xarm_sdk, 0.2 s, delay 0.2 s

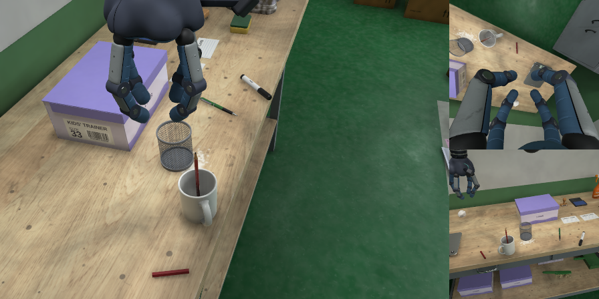R 626 -69 416, 13 -1 -99, 93 -35 12, 39, tips 0 -28 147, 27 0 147, 0 27 147, -27 0 147. Base. Camera 953 114 698, -68 -21 -70, -30 95 0
arm.set_servo_cartesian([626.0, -68.8, 416.1, 172.9, -2.0, 69.7])
arm.set_gripper_position(221)
arm.move_thumb(0.0, -27.7, 146.6)
arm.move_index(27.4, 0.0, 146.7)
arm.move_middle(0.1, 27.4, 146.7)
arm.move_ring(-27.4, 0.0, 146.7)
base.move(0.0, 0.0, 0.0)

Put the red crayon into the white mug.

arm.set_servo_cartesian([626.2, -68.8, 402.9, 172.9, -2.0, 69.7])
arm.move_thumb(0.0, -27.6, 146.6)
arm.move_index(27.8, 0.0, 146.9)
arm.move_middle(0.1, 27.7, 146.9)
arm.move_ring(-27.7, 0.0, 146.9)
base.move(0.0, -0.4, 0.0)
